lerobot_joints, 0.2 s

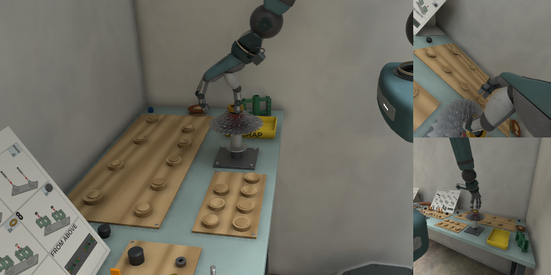R joints 0 20 131 -8 0, 528 17 153, 0 0 -100, 100 1 0, 64, tips 21 3 124, 24 81 126, 7 82 126. Torso joints 630. Base. Camera 330 951 533, 22 -87 -44, -97 -22 -5
{"j1.pos": -0.2, "j2.pos": 20.0, "j3.pos": 131.2, "j4.pos": -8.2, "j5.pos": -0.2, "grip.pos": 66, "thumb_x.pos": 21.4, "thumb_y.pos": 3.1, "thumb_z.pos": 124.2, "index_x.pos": 24.1, "index_y.pos": 81.5, "index_z.pos": 125.8, "middle_x.pos": 6.7, "middle_y.pos": 81.8, "middle_z.pos": 125.7, "t1.pos": 629.7, "forward.pos": 0.0, "left.pos": 0.0, "turn_left.pos": 0.0}

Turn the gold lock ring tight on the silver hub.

{"j1.pos": 1.5, "j2.pos": 21.6, "j3.pos": 128.3, "j4.pos": -7.4, "j5.pos": -0.3, "grip.pos": 53, "thumb_x.pos": 14.4, "thumb_y.pos": 17.1, "thumb_z.pos": 124.2, "index_x.pos": 24.1, "index_y.pos": 81.4, "index_z.pos": 125.8, "middle_x.pos": 6.6, "middle_y.pos": 81.7, "middle_z.pos": 125.7, "t1.pos": 629.6, "forward.pos": 0.1, "left.pos": 0.0, "turn_left.pos": 0.0}
